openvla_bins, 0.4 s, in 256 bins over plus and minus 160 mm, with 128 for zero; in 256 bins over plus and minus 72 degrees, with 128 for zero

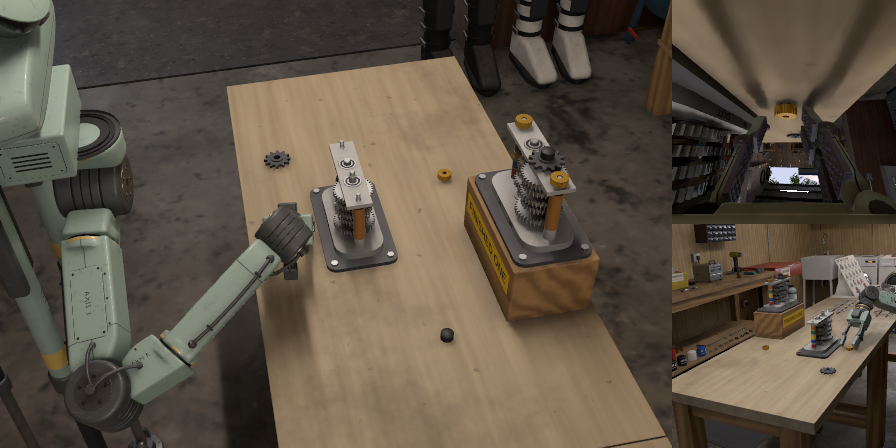R -81 5 1513, 0 -5 100, -100 5 1, 44. Base. Camera 1054, -4 -74 -68

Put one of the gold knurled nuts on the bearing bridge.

128 117 111 112 129 127 93 128 128 128
